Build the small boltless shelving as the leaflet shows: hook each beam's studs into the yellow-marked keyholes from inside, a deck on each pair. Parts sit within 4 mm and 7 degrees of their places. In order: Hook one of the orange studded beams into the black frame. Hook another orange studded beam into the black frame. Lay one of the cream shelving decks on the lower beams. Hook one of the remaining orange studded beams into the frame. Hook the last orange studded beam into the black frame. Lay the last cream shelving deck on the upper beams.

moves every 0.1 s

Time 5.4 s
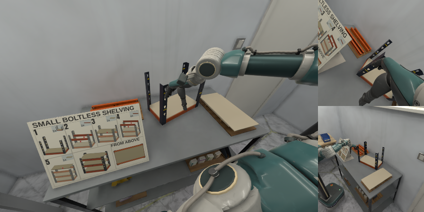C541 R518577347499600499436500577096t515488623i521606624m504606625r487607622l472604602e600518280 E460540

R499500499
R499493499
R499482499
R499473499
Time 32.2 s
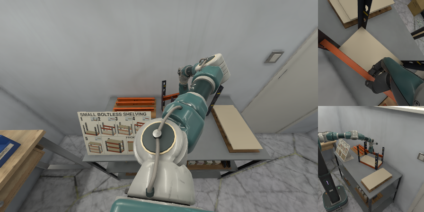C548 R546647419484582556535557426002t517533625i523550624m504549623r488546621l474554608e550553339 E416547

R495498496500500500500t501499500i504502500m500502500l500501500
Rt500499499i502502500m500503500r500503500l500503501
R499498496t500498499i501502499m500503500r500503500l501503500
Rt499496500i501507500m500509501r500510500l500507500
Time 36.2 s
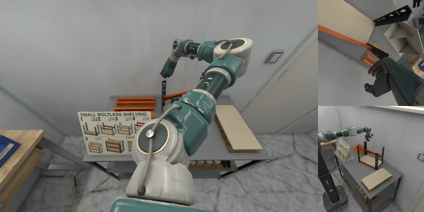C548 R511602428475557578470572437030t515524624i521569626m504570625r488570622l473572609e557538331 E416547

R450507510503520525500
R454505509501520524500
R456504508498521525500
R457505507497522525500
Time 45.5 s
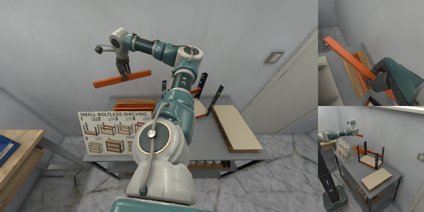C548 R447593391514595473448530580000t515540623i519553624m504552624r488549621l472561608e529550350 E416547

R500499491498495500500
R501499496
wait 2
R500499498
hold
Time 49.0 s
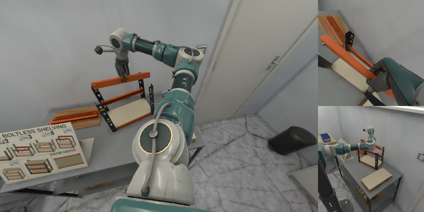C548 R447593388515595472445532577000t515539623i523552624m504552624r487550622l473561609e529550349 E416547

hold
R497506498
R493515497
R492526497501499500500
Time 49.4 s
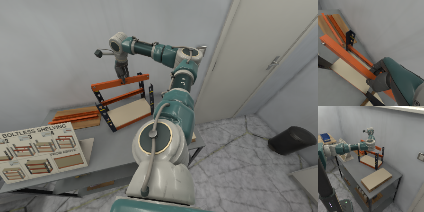C548 R444598388515595472445532577000t515540623i522552624m504552624r487550622l473561609e528550350 E416547

R493534498
R496539498
R498541498
R500542498
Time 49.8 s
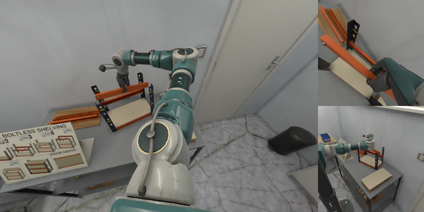C548 R443616388515595472444532577000t515540623i522552624m504552624r487550622l473561609e527550350 E416547

R501543499
R501543499501500500500
R501541499
R501537499
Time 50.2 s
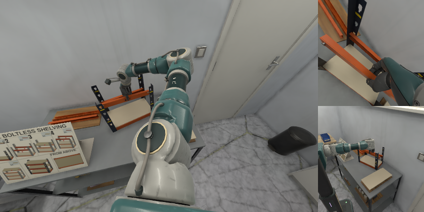C548 R443635388516595473444531577000t515540623i522552624m504552624r487550622l473561609e523551351 E416547

R501533498
R501523498
R501513499
R501505499
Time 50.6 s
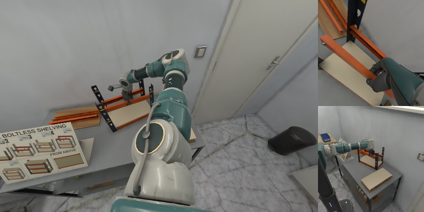C548 R443644388516595473444531577000t515540623i522552624m504552624r487550622l473561609e519553352 E416547

R501501498i497486494r501496498
hold
hold
Ri500483492
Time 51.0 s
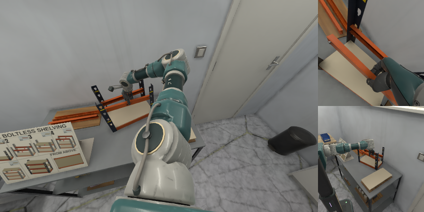C548 R443645388515595473444531577000t515540623i519553625m504552624r488549621l473561609e519553352 E416547

hold
hold
R502498491502501499500i497485493
R503498484503501498500
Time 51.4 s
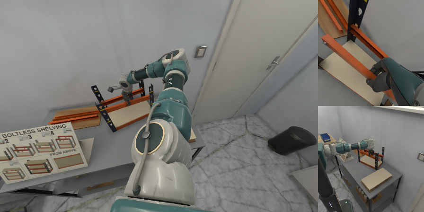C548 R443645385516595474445530578000t515540623i519553624m504552624r488549621l473561609e519553352 E416547

R504498481503501498500
R505498483503501498500i502482492r500499500
R506499486
R507500489
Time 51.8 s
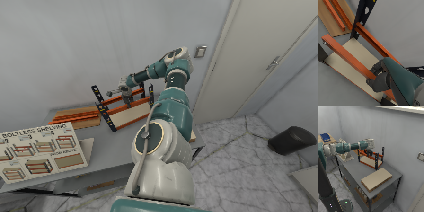C548 R445645380518596477446529579000t515539623i522552624m504552624r488550622l473561609e521551352 E416547

R508499491499499500500i498485493e506501499
R509498492499498500500
R507498492500496500500
R506500491500495499500i502482492
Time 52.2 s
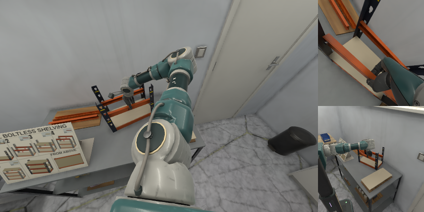C548 R448645377519596478443529577000t515540623i517552624m504552624r488550622l473561609e525551351 E416547

R505499492500497500500
R503499492
Ri499485493m500496498
hold
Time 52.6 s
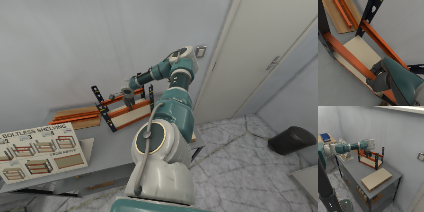C548 R449645374519596478442529576000t516540623i521553625m504551624r488549622l473561609e525550351 E416547

R500498497
hold
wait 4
R499499499t500529485
R498499498
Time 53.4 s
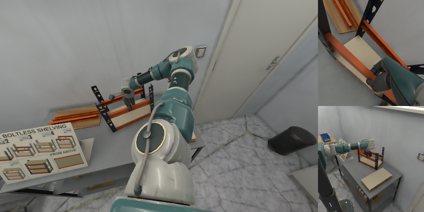C548 R449645374520596478442530576000t516540623i521553625m504551624r488549622l473561609e526550350 E416547

R499499498
R499499498
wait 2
R499499497502500498500
R499498497503501495500
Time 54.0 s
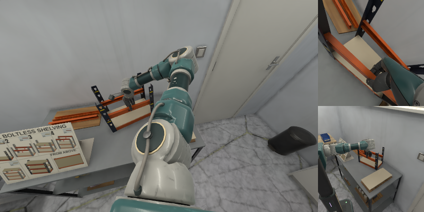C548 R449645374521596479442529576000t516540623i520553625m504552624r488549622l473561609e525550351 E416547

R500498496502502496500
R501498495501501497500
R502499493
R503499493t500528486i499484493r501497498
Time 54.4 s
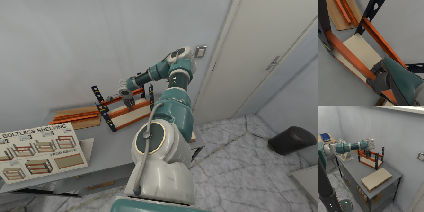C548 R449645373525595480445531578000t516540623i520553625m504552624r487550622l473561609e524551351 E416547

R502500494
R502501494500500500500
R503502494t500527486i500481491r500496498
R503503494
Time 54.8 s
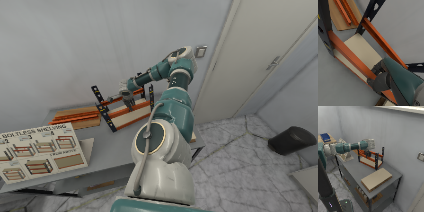C548 R450645372524595481445530578000t515541623i520554625m503552624r488550622l473561609e525550350 E416547

R503505494500500499500
R503506493i498484493
R502508493
R502509494
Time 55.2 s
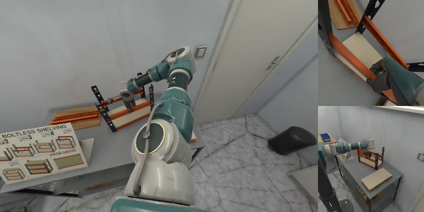C548 R450647372525595481446530578000t515540623i526554625m504552624r487549621l473561609e524551351 E416547

R500506497i494485493
R500506498
R499503500
R500501502i499482492
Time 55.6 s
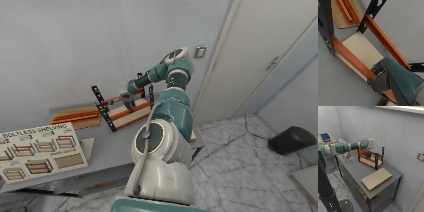C548 R449649372525595481445530578000t513540623i520554625m504552624r487549621l473561609e522552352 E416547

R500501503
Rt503527487i501481491
R500500502
Rt503529486r501498499
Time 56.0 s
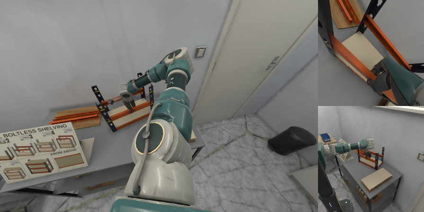C548 R449649373525595480445530578000t514539623i520552624m504551623r487548621l473561609e522552352 E416547

Ri500484492
R500500501
hold
Rm501497499r500499500
R500501501t502523490i500488495m500498499
R500500500502500501500t500508497i500496498m500499499r500499500
R500499499t500499500i500501500m499500500r500501500
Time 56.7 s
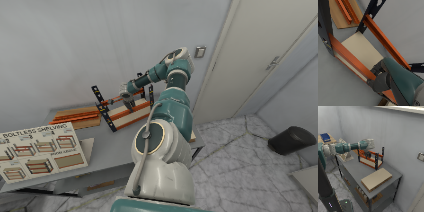C548 R449649373524595481445529578000t514538623i520552625m504551623r488549621l473561609e522552352 E416547

R500499499503500501500t500499500i500501500m500501500l500502500
R501498499503500502500t500499500i500502500m500502500r500503500l500503500
R501498498503500502500t500499499i500503500m500503500r500503500l500503500
R501499499503500501500t500496499i500507500m500508500r500508500l500506500
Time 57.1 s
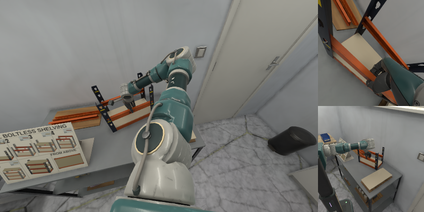C548 R449649373522596485444525579004t514535624i520554624m504553623r488551621l472564609e523551351 E416547

R501500499503500501500t501489500i500512501m500514501r500516501l500511500
R501500498503500502500t501486501i501513501m500514502r500513500l500512500
R501499498503500502500t501491501i501510501m500510502r500509500l500507500
R501499499503500502500t500497500r500507500l500501500
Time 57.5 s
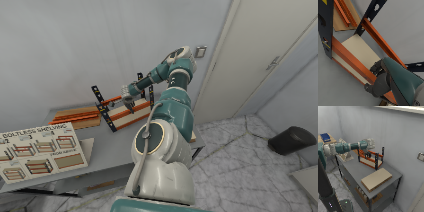C548 R449649373520597489444520580031t515522624i520568625m503568625r488566621l472576609e524551351 E416547

R501500499503500502500t500501500l500497500
R501498499503500501500t500503500i500499500m501500500r500501500
R500488500t501508499i500496499m501498499r500498500l500496500
R499477501t500502500i500498500m500498500
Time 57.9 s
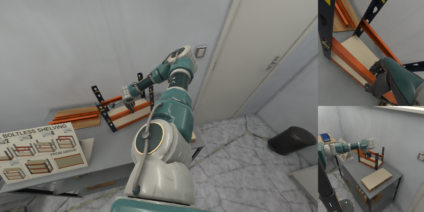C548 R449647373518598493444516581028t515525624i521568625m504569625r488569622l472572609e525550351 E416547

R499470501t501505499i500497499m500498499
R499466501t501512497i500493498m500496499
R499458501t500501500i500499500m500499500e517496494
R499450500t500505499i500497500m500498500
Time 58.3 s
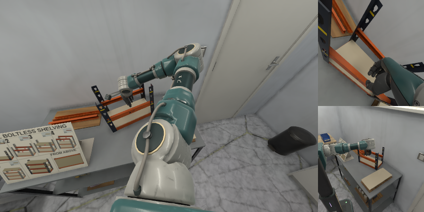C548 R449632374518598493444516581015t516534622i521563624m504566624r488568622l472571609e531547349 E416547

R500444499500500501500t499492502i500504501m500502501
R500441498
R500443498
R499449498
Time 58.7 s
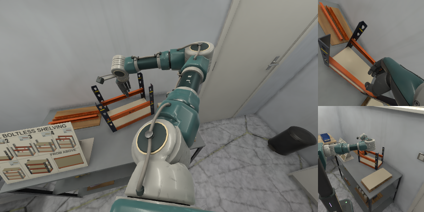C548 R448607375517598494444515581025t515527624i521567625m504567625r488568622l472570609e537544346 E416547

R499462499
R500474499e499504501
R500487499
R500496499
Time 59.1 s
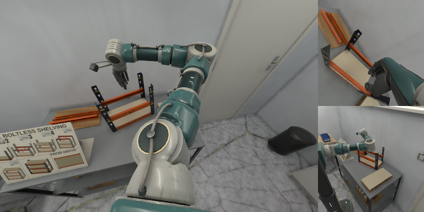C548 R449595375517598494444515581025t515527624i521567625m504567625r488568622l472570609e538545346 E416547

hold
hold
hold
B496504498
B487510494
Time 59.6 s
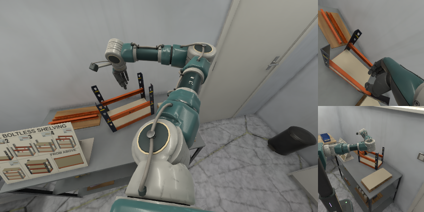C548 R449595374517598493444515581025t515527624i521567625m504567625r488568622l472570609e538545345 E416547

R501498497500500500500 B477517489
B469523484
B462530480
B456534477
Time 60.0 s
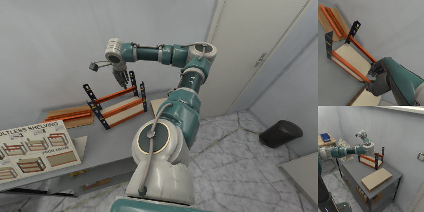C548 R449595374517598493444516581025t515527624i521567625m504567625r488568622l472570609e538545345 E416547

B451538476
R500500499 B449540475
B448541474
B449540474
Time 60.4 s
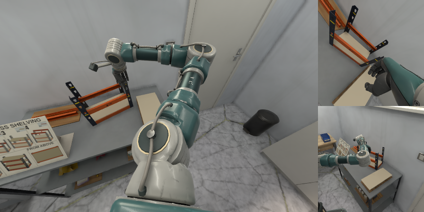C548 R448595374517598493444516581025t515527624i521567625m504567625r488568622l472570609e537545346 E416547

B451538475
B454535477
B459531479
B466526483
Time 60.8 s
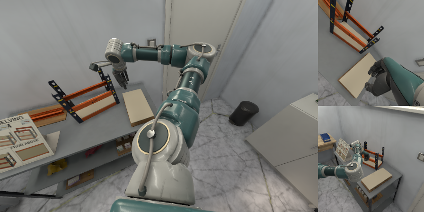C548 R448595375517598493444515581025t515527624i521567625m504567625r488568622l472570609e537545346 E416547

B474520487
B483513491
B492506496
hold
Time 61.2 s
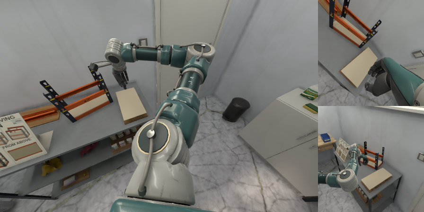C548 R448595375517598493444515581025t515527624i521567625m504567625r488568622l472570609e536546347 E416547

hold
hold
hold
hold
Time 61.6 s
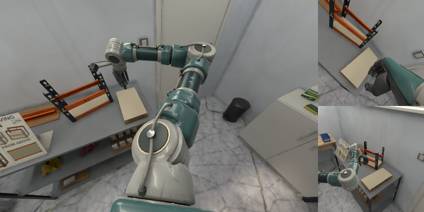C548 R449595374518598493444516581025t515527624i521567625m504567625r488568622l472570609e538545346 E416547

hold
hold
hold
R500504499502494497500t500501500i500501500l500499500
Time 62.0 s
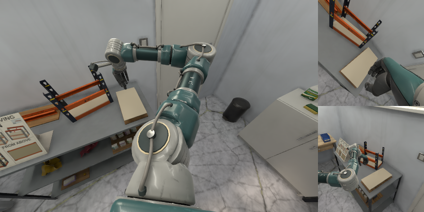C548 R448595375517598493444516581025t515527624i521567625m504567625r488568622l472570609e537545346 E416547

R501509498503488493500t500500501i500500501m500499500
R501514498504484489500
R501517499506480487500
R501521499506476485500
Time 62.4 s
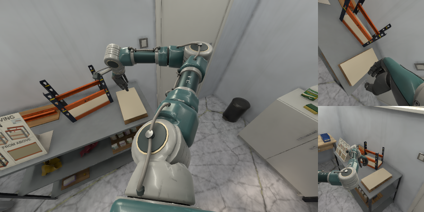C548 R449600375532595505429520567025t515527625i521567626m504567625r488568622l472570609e535545347 E416547

R502523498506473484500t500500499
R503523499506472483500
R504523499506471483500
R504523498505472483500
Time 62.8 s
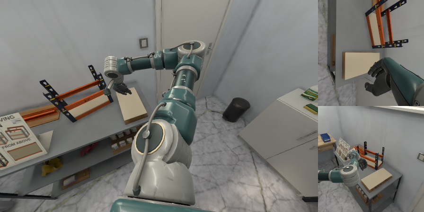C548 R451610376547583530414536536025t515527624i521567626m504566625r488568622l472570609e530544349 E416547

R504522498505473484500
R504522498504472484500
R505523498503472483500
R505523498503472484500e491506503
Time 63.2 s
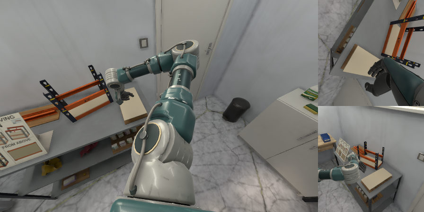C548 R453620377549568556418557503025t515527624i521567626m504566625r488568622l472570609e526545350 E416547

R504522497503473484500
R505522497502472484500
R506523497501471483500
R506523496501471484500
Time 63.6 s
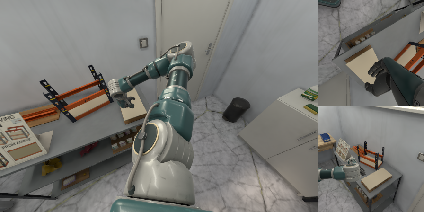C548 R454630377535555576439575474025t515527624i521567626m504566625r488568622l472570609e523547351 E416547

R506522496501472485500
R506522495500472485500
R506524494500471484500
R507526494500471484500
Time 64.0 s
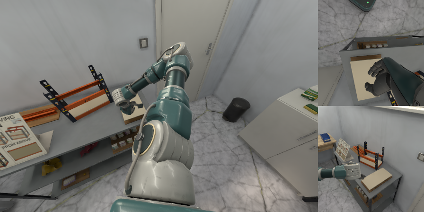C548 R456640376512548587474586456025t515527624i521567626m504566625r488568622l472570609e519548352 E416547

R507527494499472485500
R507529494498477488500
R506532495499482491500
R504537497499487494500
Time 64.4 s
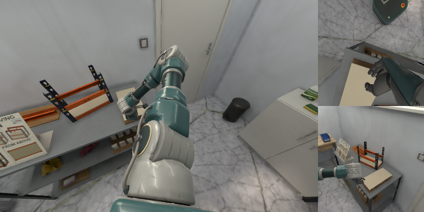C548 R457653374490549587508587452025t515527624i521567626m504566625r488568622l472570609e515552353 E416547

R502540498499492496500
R501537498500496498500
R501530498
R501520498500500500500
